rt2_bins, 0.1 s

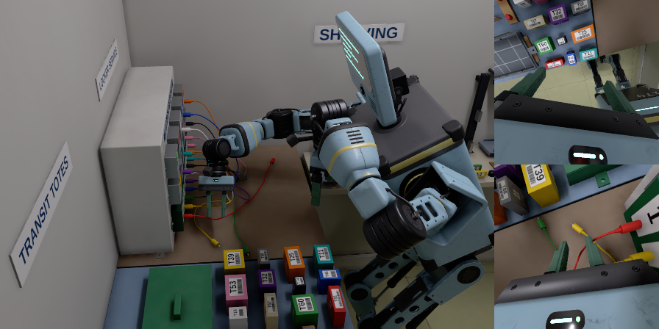R 631 -25 83, 5 58 -81, 99 -10 -1, 32. L 356 214 334, 0 0 -100, -48 -88 0, 110. Base. Camera 626 1227 1056, -6 -84 -53, -100 8 -1

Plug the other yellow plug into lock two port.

0 128 133 124 128 129 138 180 128 128 128 128 128 128 0 128 128 128
